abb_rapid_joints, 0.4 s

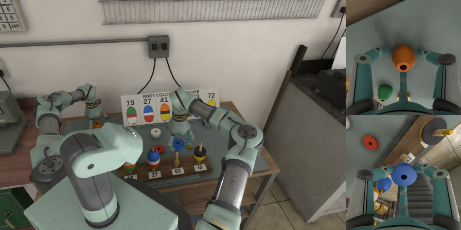R joints 101 -1 -94 79 -113 107 -12, 483 91 200, 0 0 -100, -54 -84 0, 49, tips 0 -31 146, 29 17 146, -28 17 146. L joints 90 65 -115 55 -99 83 -71, 473 626 33, -1 0 -100, 83 -56 0, 67, tips 0 42 147, 36 -21 147, -36 -21 147. Torso joints 289. Base. Camera -85 -223 890, 66 40 -63, 54 -84 3
T_ROB_R: MoveAbsJ [100.9,-1.0,-93.6,79.2,-112.8,106.7,-11.8], vmax, fine, tool0;
T_ROB_R: g_MoveTo 48.6;
T_ROB_R: Set_thumb [0.0,-31.2,146.0];
T_ROB_R: Set_index [28.8,16.7,146.0];
T_ROB_R: Set_middle [-27.8,16.6,146.1];
T_ROB_L: MoveAbsJ [90.0,65.2,-114.6,54.9,-99.3,83.1,-70.6], vmax, fine, tool0;
T_ROB_L: g_MoveTo 67.4;
T_ROB_L: Set_thumb [0.0,41.9,146.5];
T_ROB_L: Set_index [36.4,-20.7,147.0];
T_ROB_L: Set_middle [-35.9,-20.7,146.8];
Set_torso [288.9];
Set_base [0.0,0.0,0.0];

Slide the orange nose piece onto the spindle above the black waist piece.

T_ROB_R: MoveAbsJ [93.2,-1.0,-96.9,80.4,-116.9,100.2,-7.5], vmax, fine, tool0;
T_ROB_R: g_MoveTo 33.1;
T_ROB_R: Set_thumb [0.0,-13.0,138.9];
T_ROB_R: Set_index [4.8,3.7,135.0];
T_ROB_R: Set_middle [-5.0,1.7,135.5];
T_ROB_L: MoveAbsJ [88.7,64.7,-114.2,54.1,-98.6,82.2,-70.2], vmax, fine, tool0;
T_ROB_L: g_MoveTo 52.3;
T_ROB_L: Set_thumb [0.0,34.3,145.6];
T_ROB_L: Set_index [28.8,-16.5,146.8];
T_ROB_L: Set_middle [-28.7,-16.6,146.6];
Set_base [0.0,0.2,0.0];
